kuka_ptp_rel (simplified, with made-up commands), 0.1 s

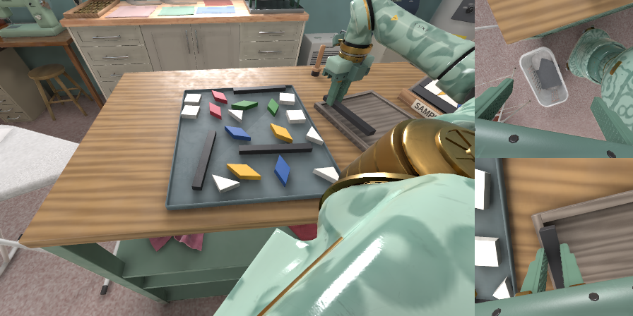R joints 112 112 -90 97 -139 129 -32, 258 -644 988, -1 0 -100, -49 -87 0, 19. L joints 137 27 -92 107 164 -115 -136, 383 76 1161, 0 0 -100, -97 -26 0, 110. Torso joints 278. Base. Head -50 48. Camera 142 -61 1311, 43 -51 -74, -77 -64 0

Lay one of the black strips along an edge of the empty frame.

R: PTP_REL {A1 0.09, A2 0.22, A3 -0.33, A4 0.04, A5 0.16, A6 -0.41, A7 0.10}
R: GRIP(15.3)
